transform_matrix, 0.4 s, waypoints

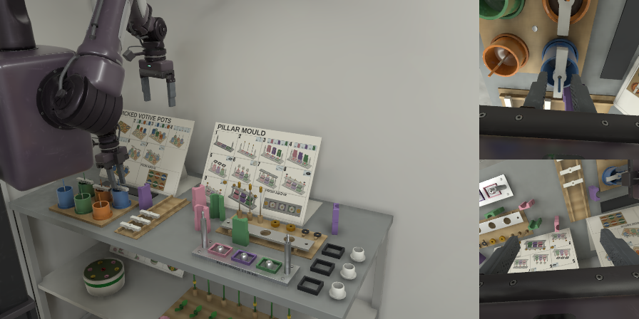R 472 86 421, 0 0 -100, 0 100 0, 110. L 416 296 101, 3 -12 -99, 98 20 0, 31. Base. Camera -325 -970 729, 69 63 -37, 67 -75 -3
right matrix: -1.000 -0.001 -0.002 0.472 -0.001 1.000 -0.003 0.086 0.002 -0.003 -1.000 0.421; gripper: 0.110
left matrix: -0.197 0.980 0.026 0.416 0.973 0.198 -0.119 0.296 -0.122 0.002 -0.993 0.101; gripper: 0.031
base: 0.000 0.000 0.000

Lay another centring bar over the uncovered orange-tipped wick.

right matrix: -1.000 -0.001 -0.001 0.471 -0.001 1.000 -0.003 0.086 0.001 -0.003 -1.000 0.421
left matrix: -0.197 0.980 0.027 0.418 0.973 0.199 -0.118 0.268 -0.121 0.003 -0.993 0.151
